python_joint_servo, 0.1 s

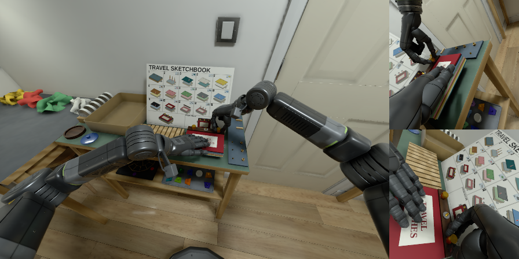R joints 89 33 -69 89 80 -66 3, 587 -67 877, -1 4 -100, 64 77 2, 9, tips 9 36 123, 25 57 125, 6 61 125, -10 40 60, -21 40 54. L joints 66 41 -57 126 54 -72 26, 453 55 832, 9 -8 -99, -67 73 -12, 30, tips 56 -104 75, 27 -143 96, 4 -154 102, -18 -145 98, -40 -123 85. Torso joints 173. Base. Head 4 33. Camera 170 6 1259, 73 6 -68, 7 -100 -1
right.servo_j([1.561, 0.581, -1.208, 1.553, 1.404, -1.153, 0.060])
right.gripper.move(0.009)
right.move_thumb(0.009, 0.036, 0.123)
right.move_index(0.025, 0.057, 0.125)
right.move_middle(0.006, 0.061, 0.125)
right.move_ring(-0.010, 0.040, 0.060)
right.move_little(-0.021, 0.040, 0.054)
left.servo_j([1.158, 0.712, -0.992, 2.192, 0.949, -1.262, 0.455])
left.gripper.move(0.030)
left.move_thumb(0.056, -0.104, 0.075)
left.move_index(0.027, -0.143, 0.096)
left.move_middle(0.004, -0.154, 0.102)
left.move_ring(-0.018, -0.145, 0.098)
left.move_little(-0.040, -0.123, 0.085)
torso.move(0.173)
base.move(0.000, 0.000, 0.000)
head.move(0.068, 0.571)

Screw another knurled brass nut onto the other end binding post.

right.servo_j([1.596, 0.565, -1.270, 1.683, 1.077, -1.267, 0.723])
right.gripper.move(0.000)
right.move_thumb(0.020, 0.054, 0.116)
right.move_index(0.021, 0.049, 0.122)
right.move_middle(0.006, 0.048, 0.119)
right.move_ring(-0.010, 0.041, 0.058)
right.move_little(-0.021, 0.041, 0.052)
left.servo_j([1.175, 0.694, -1.011, 2.162, 0.980, -1.307, 0.449])
left.gripper.move(0.015)
left.move_index(0.027, -0.143, 0.097)
left.move_middle(0.005, -0.133, 0.120)
left.move_ring(-0.018, -0.144, 0.098)
left.move_little(-0.040, -0.122, 0.086)
